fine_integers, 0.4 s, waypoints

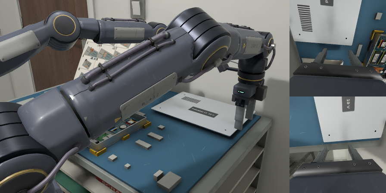R 676 -296 63, 0 0 -100, 100 0 0, 70. L 675 37 62, 0 0 -100, -100 0 0, 70. Base. Camera -31 -531 431, 69 61 -39, 66 -75 -2
67583,-29612,6280,-22170,-22221,-42,6952,67550,3735,6197,22184,-22232,-68,7000,0,0,0

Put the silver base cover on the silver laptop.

67738,-29707,6225,-22214,-22254,-35,6952,67492,3758,6254,22218,-22261,59,7000,-3,3,-5
